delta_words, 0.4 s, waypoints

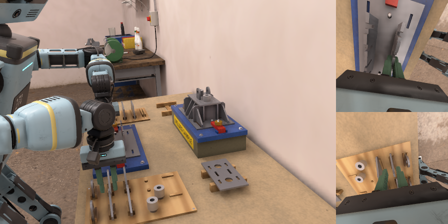R -194 442 676, 0 100 0, -97 0 -23, 23. L -281 462 1101, -1 100 0, -97 -1 -23, 6. Base. Camera 536, -2 33 94, 100 7 0

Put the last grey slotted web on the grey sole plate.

R right 0 tipaway 0 L left 2 near 1 tipaway 0 close 6 B501501500
